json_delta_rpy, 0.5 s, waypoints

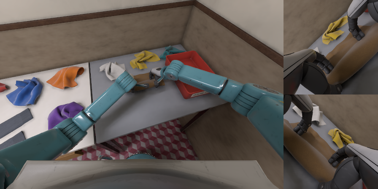R 583 -79 16, 0 7 -100, 92 39 3, 56, tips 15 13 124, 21 84 125, 4 85 125. L 538 58 17, 4 -6 -100, -98 -20 -2, 43, tips 16 -21 124, 21 -80 125, 4 -78 125. Base. Head 0 57. Camera 143 0 554, 54 0 -84, 0 -100 0

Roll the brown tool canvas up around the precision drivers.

{"right": {"position": {"x": -1.0, "y": -1.0, "z": 0.0}, "grip": 0.63, "thumb": {"thumb_x": 0.2, "thumb_y": -3.6, "thumb_z": 0.0}, "index": {"index_x": 0.0, "index_y": 0.1, "index_z": 0.0}, "middle": {"middle_x": 0.0, "middle_y": -0.7, "middle_z": 0.0}}, "left": {"grip": 0.40, "thumb": {"thumb_x": -0.2, "thumb_y": 0.2, "thumb_z": -0.1}, "index": {"index_x": 0.0, "index_y": 3.4, "index_z": -0.1}, "middle": {"middle_x": 0.0, "middle_y": 4.3, "middle_z": 0.0}}, "base": {"forward": 0.1, "left": -0.1, "turn_left": 0.0}}
